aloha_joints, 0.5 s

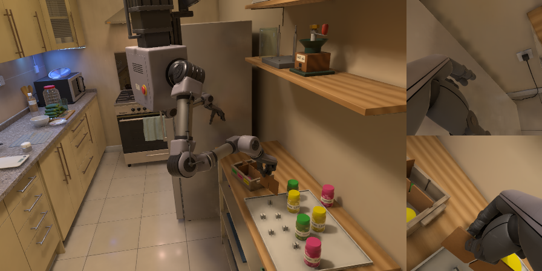R joints -30 23 123 10 -54 14, 337 -345 1006, 3 -1 -100, 100 1 3, 0, tips 15 40 123, 21 52 125, 5 50 125, -12 42 56, -28 39 51. L joints 21 19 73 22 -58 -7, 593 425 1005, 0 0 -100, -100 0 0, 96, tips 15 12 123, 26 -105 124, 5 -106 125, -16 -106 122, -40 -102 103. Torso joints 675. Base. Camera -487 -1196 1699, 47 80 -38, 85 -53 -6
[0.372, 0.339, 1.270, 0.386, -1.016, -0.116, 1.00, 0.015, 0.012, 0.123, 0.026, -0.105, 0.124, 0.005, -0.106, 0.125, -0.016, -0.106, 0.122, -0.040, -0.102, 0.103, -0.516, 0.393, 2.154, 0.177, -0.942, 0.248, 0.00, 0.015, 0.040, 0.123, 0.021, 0.052, 0.125, 0.005, 0.050, 0.125, -0.012, 0.042, 0.056, -0.028, 0.039, 0.051, 0.675, 0.000, 0.000, 0.000]

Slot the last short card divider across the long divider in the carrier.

[0.372, 0.339, 1.270, 0.387, -1.015, -0.116, 1.00, 0.015, 0.012, 0.123, 0.026, -0.105, 0.124, 0.005, -0.106, 0.125, -0.016, -0.106, 0.122, -0.040, -0.102, 0.103, -0.474, 0.435, 2.187, 0.471, -0.973, -0.169, 0.00, 0.021, 0.076, 0.102, 0.019, 0.032, 0.114, 0.005, 0.030, 0.112, -0.012, 0.042, 0.057, -0.027, 0.039, 0.051, 0.675, 0.000, 0.000, 0.000]
